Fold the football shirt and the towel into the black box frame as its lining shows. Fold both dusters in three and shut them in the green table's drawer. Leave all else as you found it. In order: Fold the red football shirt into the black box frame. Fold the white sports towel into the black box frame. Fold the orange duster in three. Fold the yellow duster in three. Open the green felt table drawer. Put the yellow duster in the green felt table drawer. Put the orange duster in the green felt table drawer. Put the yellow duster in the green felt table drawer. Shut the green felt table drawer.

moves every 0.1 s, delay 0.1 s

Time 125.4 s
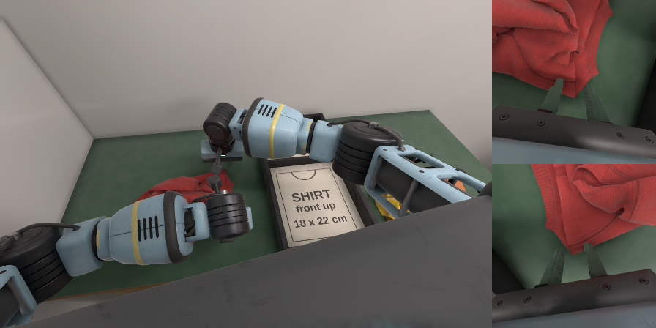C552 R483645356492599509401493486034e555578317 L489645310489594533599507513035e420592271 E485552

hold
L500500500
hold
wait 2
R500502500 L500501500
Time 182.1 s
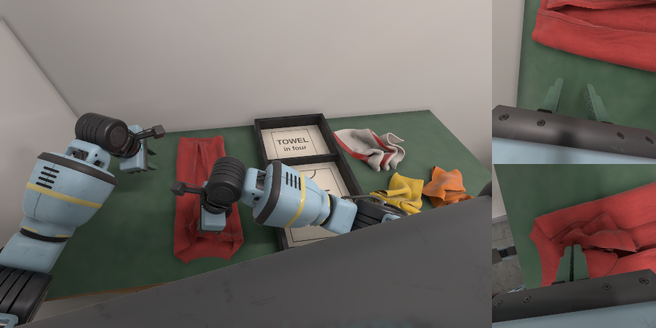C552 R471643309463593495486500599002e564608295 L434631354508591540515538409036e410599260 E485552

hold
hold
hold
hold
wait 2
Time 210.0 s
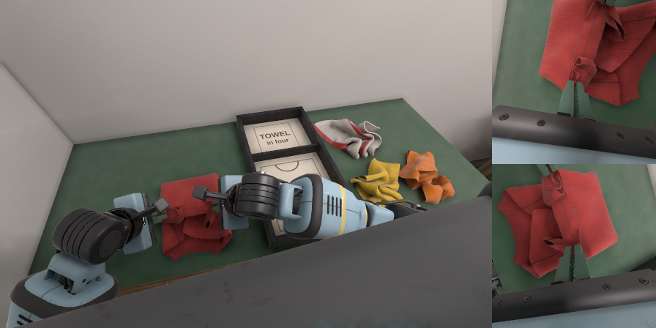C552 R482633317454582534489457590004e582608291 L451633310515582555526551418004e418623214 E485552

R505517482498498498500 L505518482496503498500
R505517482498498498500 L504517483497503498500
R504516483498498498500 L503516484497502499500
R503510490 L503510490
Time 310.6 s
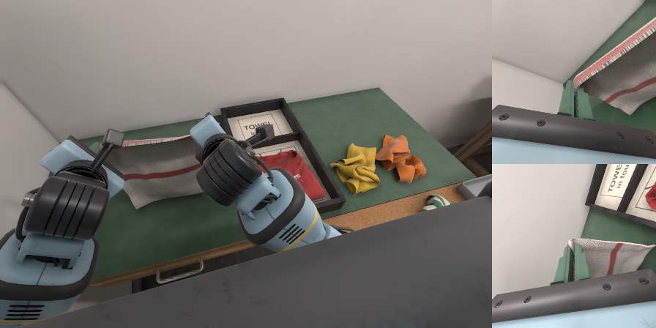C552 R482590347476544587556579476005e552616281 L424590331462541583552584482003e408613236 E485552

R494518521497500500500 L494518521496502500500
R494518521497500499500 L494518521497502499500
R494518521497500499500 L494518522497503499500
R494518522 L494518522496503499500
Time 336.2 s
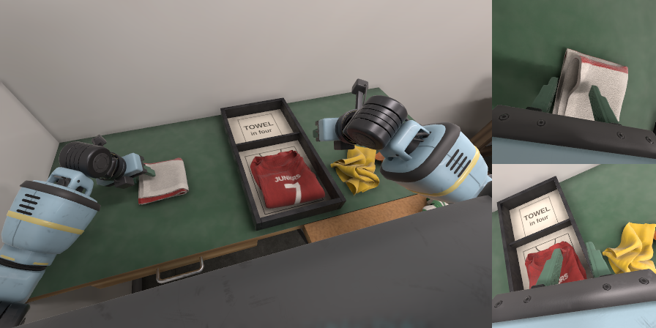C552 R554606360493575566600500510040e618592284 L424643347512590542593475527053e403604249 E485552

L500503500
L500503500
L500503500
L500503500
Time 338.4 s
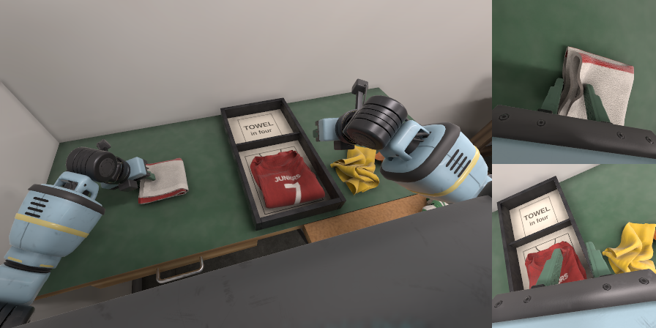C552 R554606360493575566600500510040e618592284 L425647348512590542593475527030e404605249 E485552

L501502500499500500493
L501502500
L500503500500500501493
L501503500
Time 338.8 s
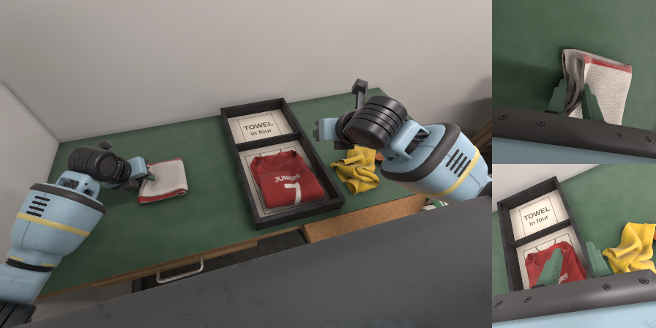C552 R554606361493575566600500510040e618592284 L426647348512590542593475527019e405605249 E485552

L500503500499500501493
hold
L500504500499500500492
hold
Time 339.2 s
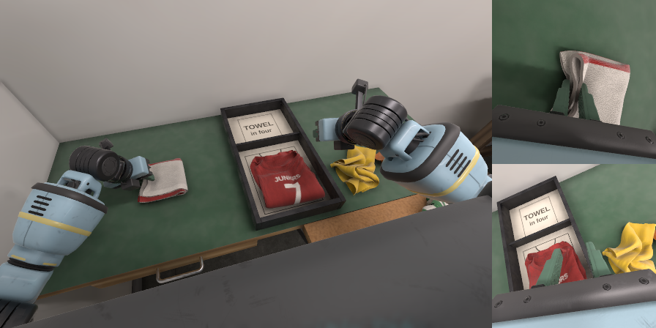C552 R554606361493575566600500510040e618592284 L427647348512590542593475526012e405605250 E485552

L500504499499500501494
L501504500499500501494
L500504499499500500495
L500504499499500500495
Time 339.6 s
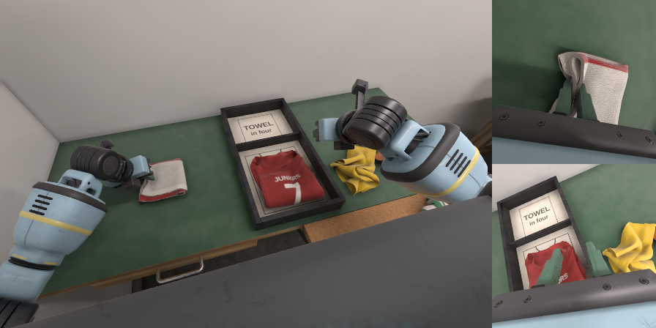C552 R554606361493575566600500510040e618592284 L427646349512590542593475526010e405605250 E485552

L500504499499500500495
hold
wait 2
L501498499
L503492500500500500500
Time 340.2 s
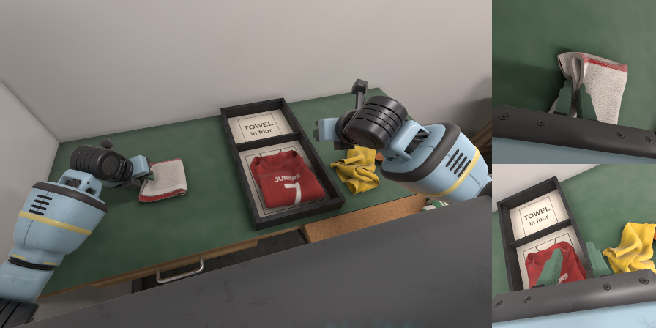C552 R554606360493575566600500510040e618592284 L427646348512590542593475526010e405605250 E485552

L504488500
L504485501500500499500
L504485501
L504485501500500499500
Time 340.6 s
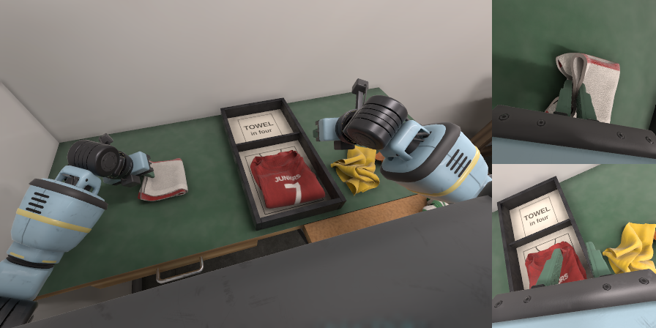C552 R554606360493575566600500510040e618592284 L429641349513590542593475526009e405604251 E485552

L504486501501500499500
L504487501501500498500
L503493500
L501497500
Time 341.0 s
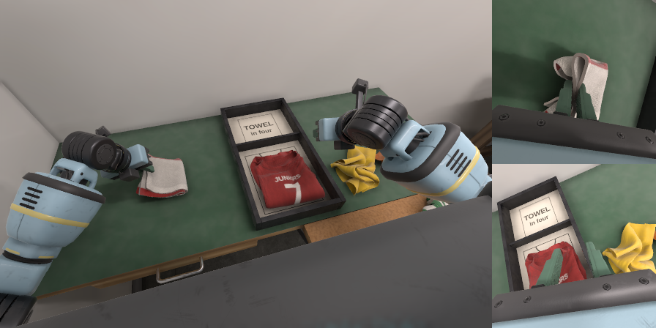C552 R554606360493575566600500510040e618592284 L431635349514589543593473526009e405603252 E485552

hold
hold
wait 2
L508486502
L515472504500500499500
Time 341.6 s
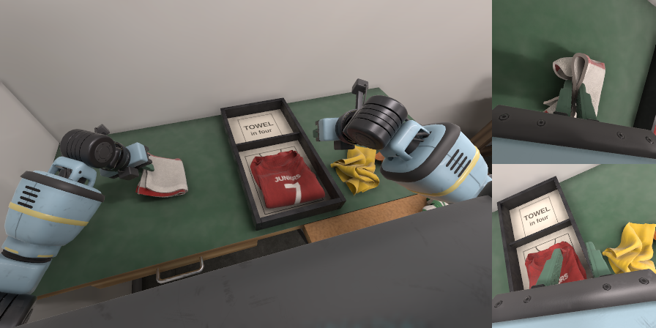C552 R554606360493575566600500510040e618592284 L431634349514589542593473526009e405602253 E485552

L518465505501500498500
L518468505
L518467505501500498500
L518467505500501497500
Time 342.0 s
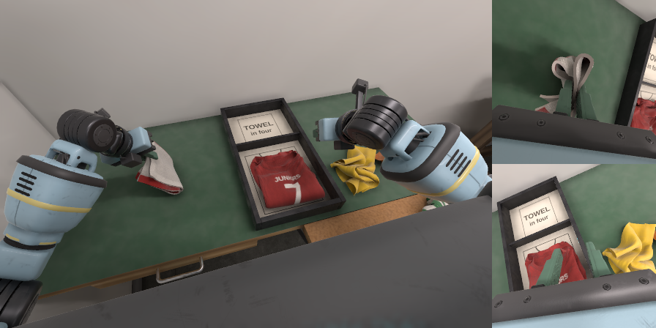C552 R554606361493575566600500510040e618592284 L439619351516589544592471526009e408599260 E485552

L518468505501501496500
L519471505502500494500
L519472505502500493500
L519473505502500493500
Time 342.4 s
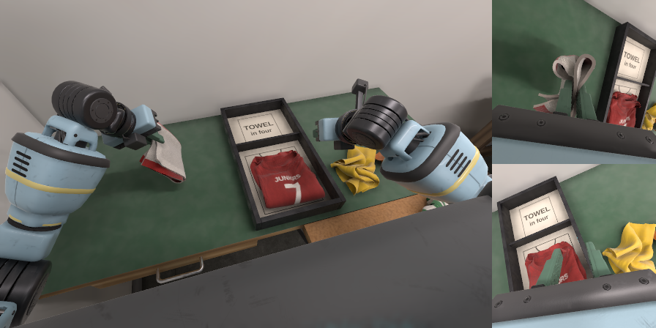C552 R554606360493575566600500510040e618592284 L447606353522586545590464525009e412595265 E485552

L512483504
L504495501500500498500
hold
hold
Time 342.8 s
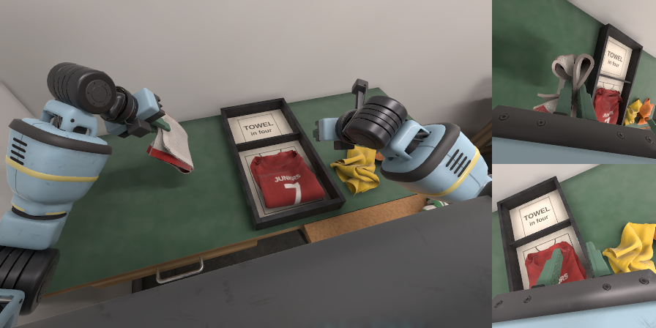C552 R554606360493575566600500510040e618592284 L451600354526585546588459525009e413594267 E485552

hold
hold
hold
hold
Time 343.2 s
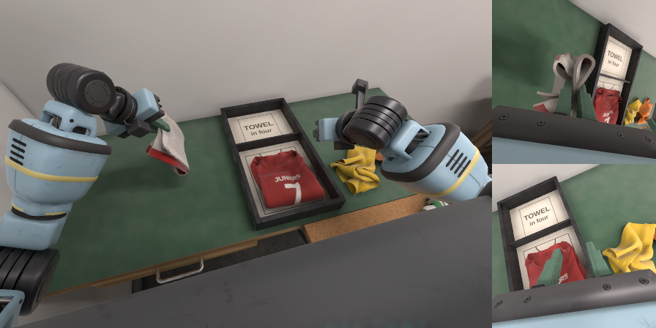C552 R554606360493575566600500510040e618592284 L451600354526585546588459525009e413594267 E485552

B505501494
B515502479
B528502462
B540503447
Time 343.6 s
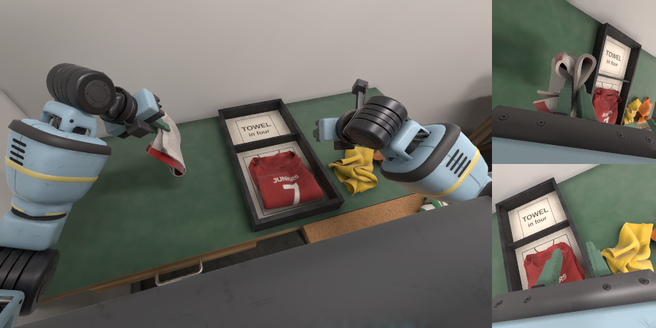C552 R554606361493574567600500510040e619592285 L451600355526585546588459525009e413594272 E485552

B546503439
B547503436
B544503441
B536503451
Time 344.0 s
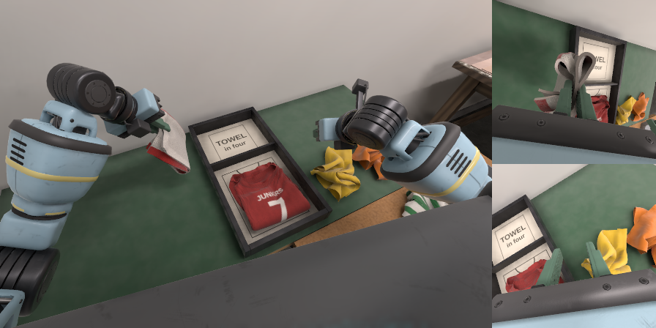C552 R554606360493575566600500510040e619592283 L451600354526585546588459525009e414594271 E485552

B525502466
B512501484
hold
hold
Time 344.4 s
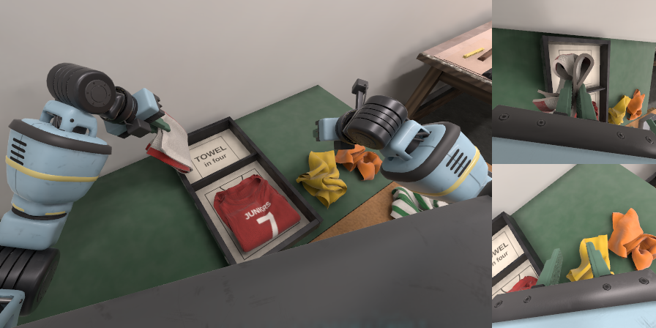C553 R554607360493575566600500510040e618592283 L451600354526585546588459525009e414594266 E485552

hold
hold
hold
hold
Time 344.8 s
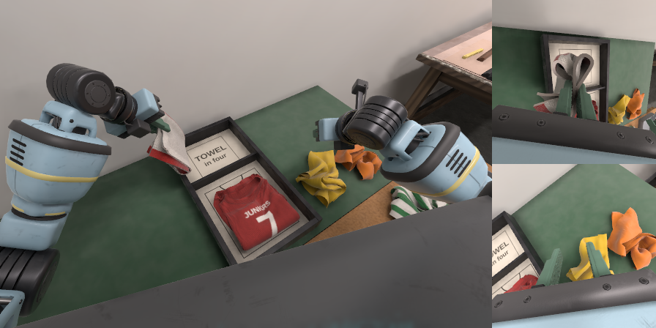C552 R554606360493575566600500510040e618592284 L451600354526585546588459525009e413594267 E485552

hold
hold
hold
hold
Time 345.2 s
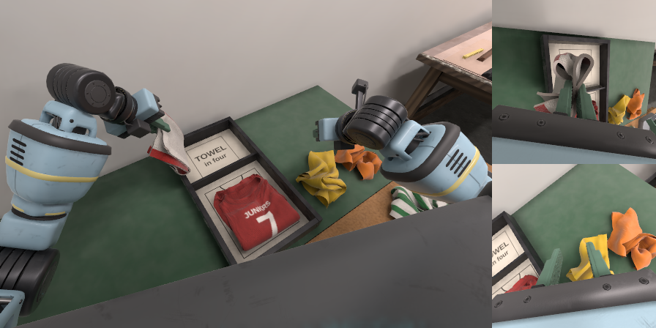C552 R554606360493575566600500510040e618592284 L451600354526585546588459525009e413594267 E485552

hold
hold
hold
hold
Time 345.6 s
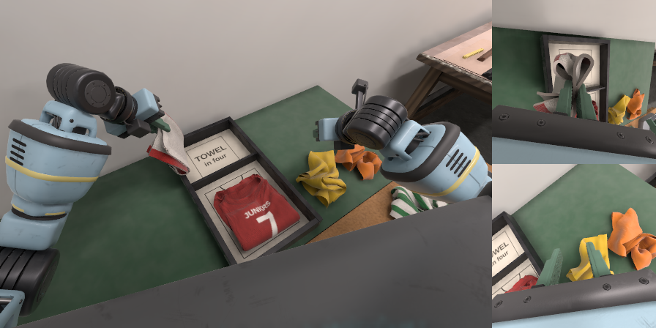C552 R554606360493575566600500510040e618592284 L451600354526585546588459525009e413594267 E485552

L502500501
L509501509501498499500
L518502517501495498500
L523503520502493497500
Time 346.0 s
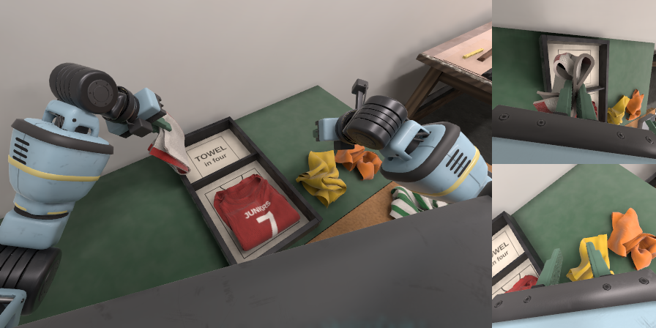C552 R554606361493575566600500510040e618592284 L452600356526584547587459526009e415593268 E485552

L523502520502493497500
L522503520502494497500
L522502521502494497500
L523503521502493497500
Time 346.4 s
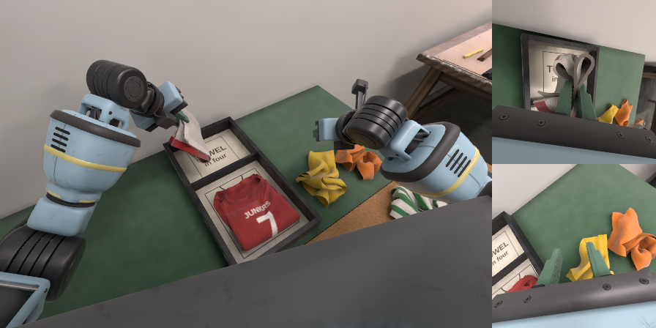C552 R554606360493575566600500510040e618592284 L462602365525582551583455533009e424592273 E485552

L523502520502493497500
L522503520501493497500
L522502520502493497500
L522502520502493497500
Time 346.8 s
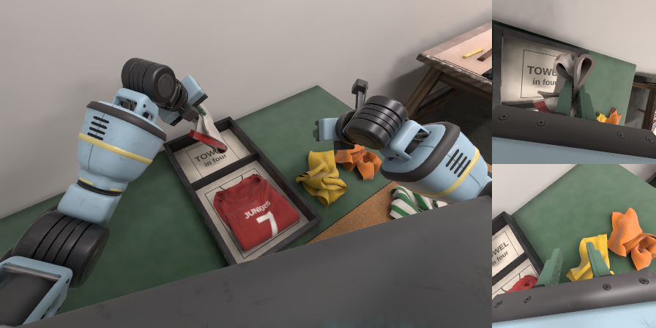C552 R554606360493575566600500510040e618592284 L473603375522580555576450542009e436587279 E485552

L521503518501493497500
L513501512501496498500
hold
hold
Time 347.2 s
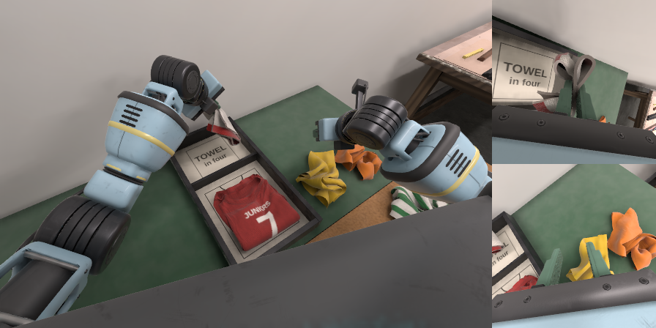C552 R554606360493575566600500510040e618592284 L480604381521579558572447546009e442584281 E485552

hold
L500500500500499499500
hold
hold
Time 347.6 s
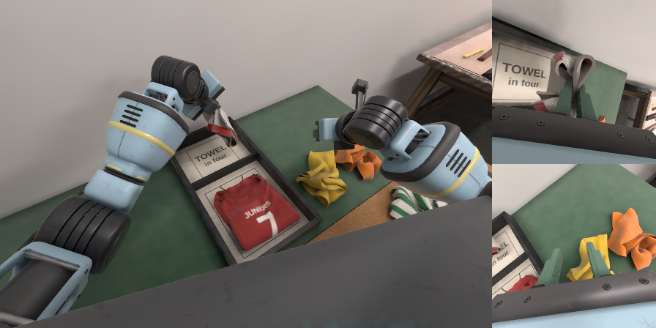C552 R554606360493575566600500510040e618592284 L480604381521578558571447546009e442584281 E485552

hold
hold
hold
hold
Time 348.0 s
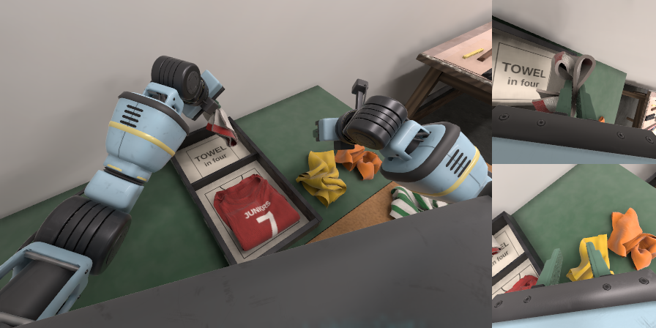C552 R554606360493575566600500510040e618592284 L480604381521578559571447546009e442584281 E485552

hold
hold
hold
hold
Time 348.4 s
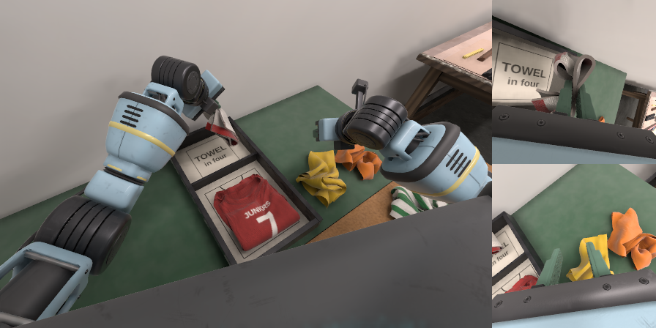C552 R554606360493575566600500510040e618592284 L480604381521578558571447546009e442584281 E485552

hold
hold
hold
hold
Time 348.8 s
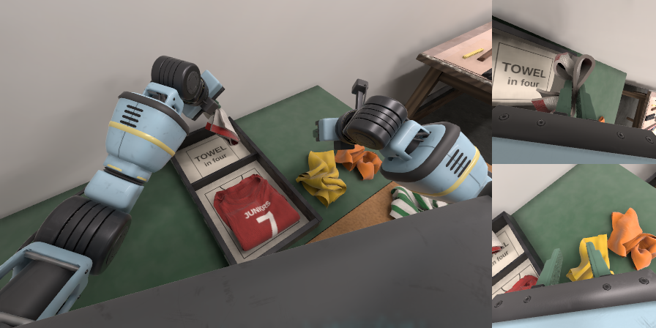C552 R554606360493575566600500510040e618592284 L480604381521578558571447546009e442584281 E485552

hold
hold
hold
hold
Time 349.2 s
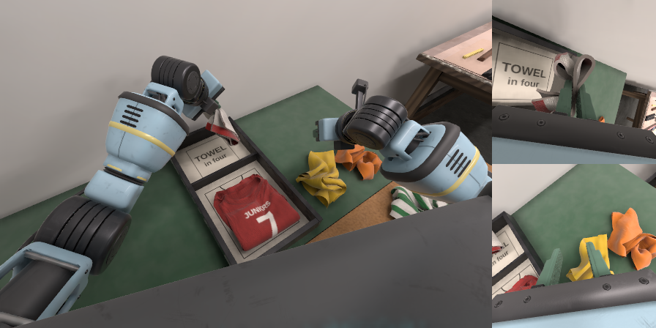C552 R554606360493575566600500510040e618592284 L480604381521578558571447546009e442584281 E485552

hold
hold
hold
hold
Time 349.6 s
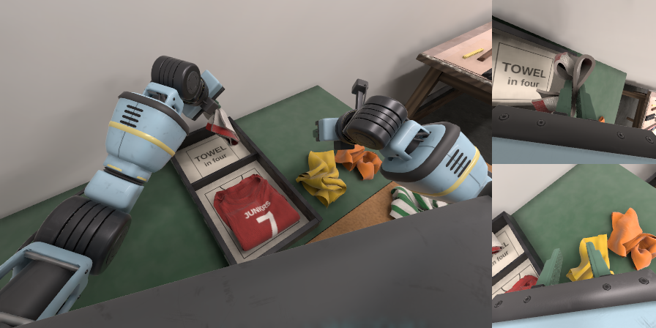C552 R554606360493575566600500510040e618592284 L480604381521578558571447546009e442584281 E485552

hold
hold
hold
hold
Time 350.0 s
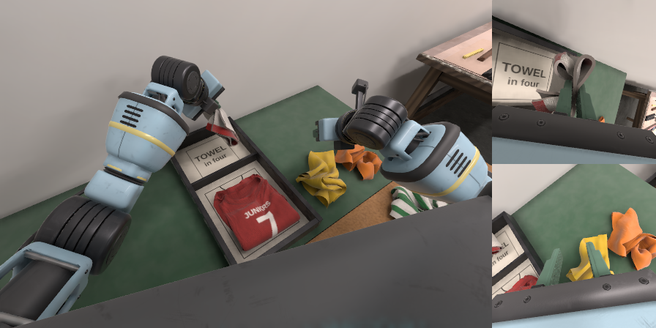C552 R554606360493575566600500510040e618592284 L480604381521578558571447546009e442584281 E485552

hold
hold
hold
hold
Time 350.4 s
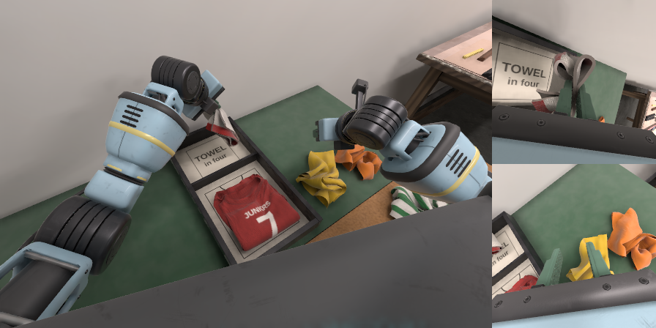C552 R554606360493575566600500510040e618592284 L480604381521578558571447546009e442584281 E485552

hold
hold
L502509501500500500500
L504517502499500501500
L504521502
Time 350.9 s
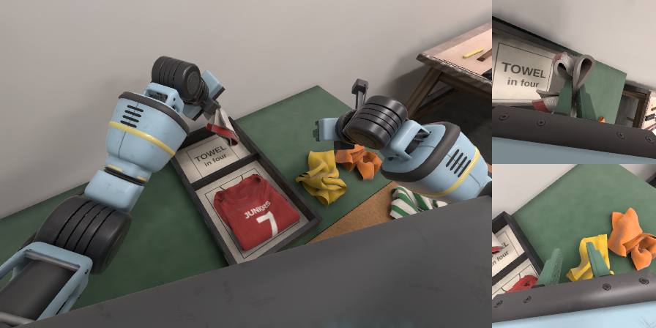C552 R554606361493575566600500510040e618592284 L481605382521578558571447546009e442584281 E485552

L504520502
L504522502500500501500
L504521502
L504520501499499501500
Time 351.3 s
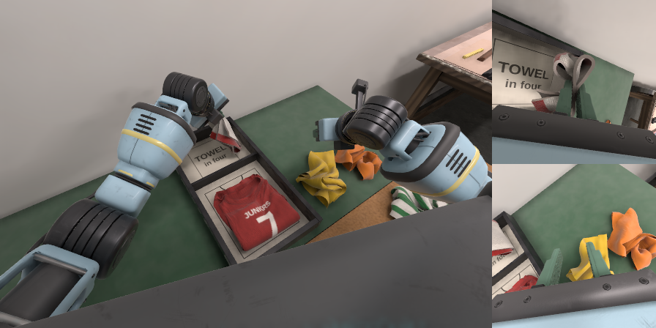C552 R554606360493575566600500510040e618592284 L483616383519579558572449546009e445586280 E485552

L502519500
L496516497499499501500
L489512493498500502500
L485510490498500503500
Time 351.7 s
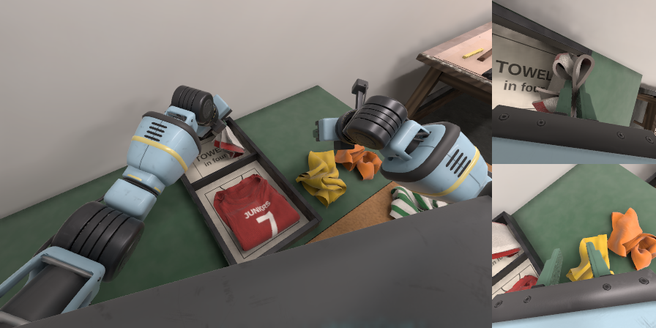C552 R554606360493575566600500510040e618592284 L482623382517581557573451548009e445588278 E485552

L484510490497500503500
L485513490497499504500e488507496
L484515490497499505500e488507495
L484517489496500505500
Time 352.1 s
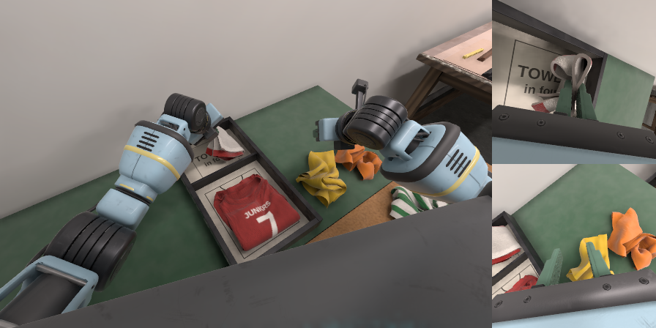C552 R554606360493575566600500510040e618592284 L475628377513583554575457550009e440592276 E485552

L484517489496500505500
L487517491497500505500
L490515494497500504500
L492514496497500504500
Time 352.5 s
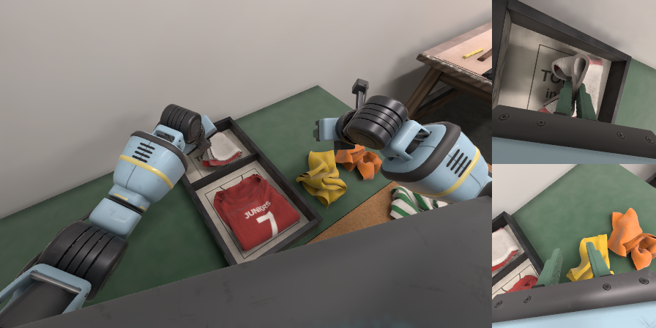C552 R554606360493575566600500510040e618592284 L469636373507586550578464551009e438594274 E485552

L493515495497500505500
L493515495497500505500
L493513495497500504500
L496508497
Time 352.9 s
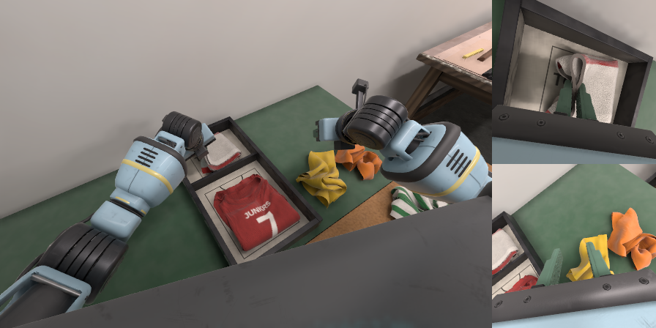C552 R554606360493575566600500510040e618592284 L466642371502589546580471552009e438595274 E485552

L498503499
hold
hold
hold
L499499499500500500510
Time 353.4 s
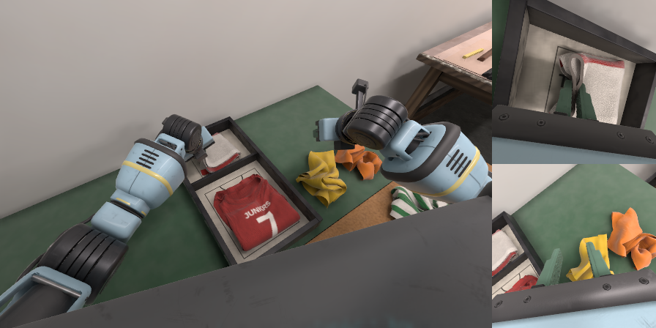C552 R554606360493575566600500510040e618592284 L465643371501589545580472553009e438595273 E485552

L498498499500500500512
L497497498
L497496498500500500511
L496497498
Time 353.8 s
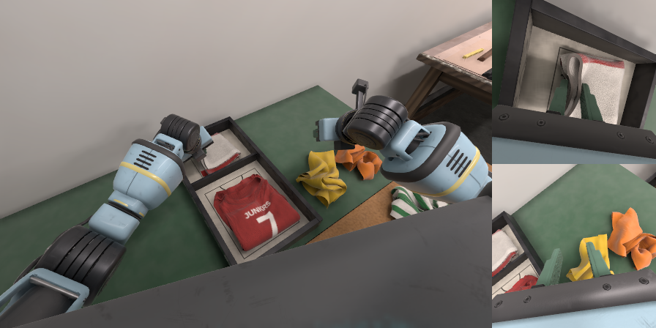C552 R554606360493575566600500510040e618592284 L464642370501589545580472553032e437596273 E485552

L496497498
L495497497
L493497495500500500504
L492496495
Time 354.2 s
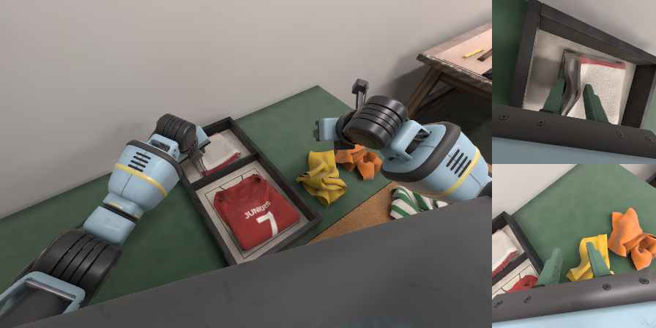C552 R554606360493575566600500510040e618592284 L462641369501589545580472553036e434597271 E485552

L492495494
L494489493500502502500
L496482492500503503500
L497478492499503503500
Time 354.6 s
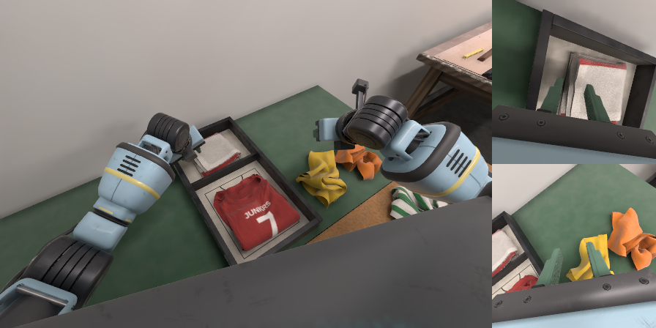C552 R554606360493575566600500510040e618592284 L459636366500589546582474551036e431598269 E485552

L498479492499503504500
L497479492500503504500
L496479490500504503500
L493479482501507503500e480502492
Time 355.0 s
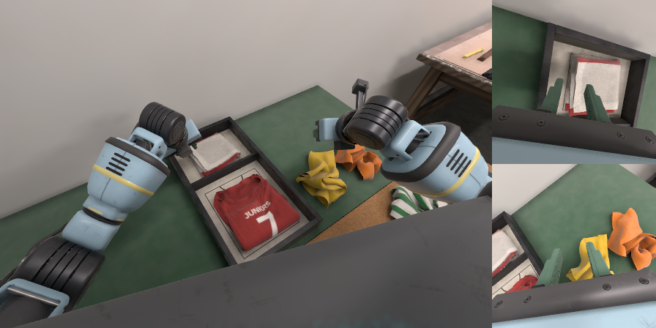C552 R554606360493575566600500510040e618592284 L458626362498589545586478546036e427598269 E485552

L490480473503509502500
L489482468504510501500
L489482467504511501500
L489481468504511502500
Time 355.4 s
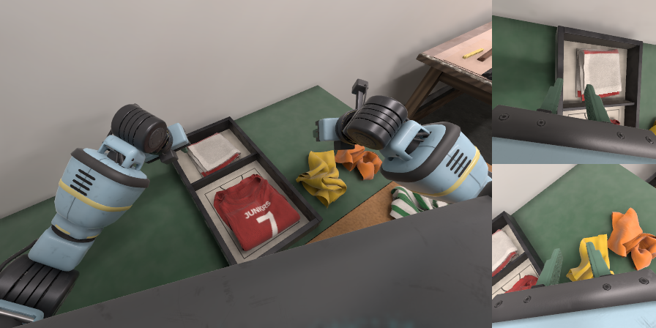C552 R554606360493575566600500510040e618592284 L453618349503586550592479532036e415602261 E485552

L489482470504510502500
L493490481502506501500
L498497494
hold
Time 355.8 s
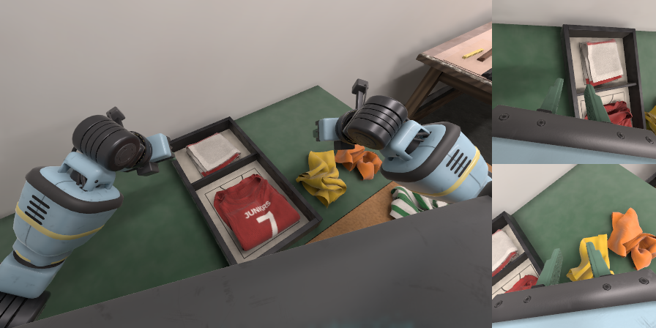C552 R554606360493575566600500510040e618592284 L450613340506585553595479522036e409603255 E485552

hold
R487505492497496499510 L500500500
R474509485494491498520
R469511482493489498500
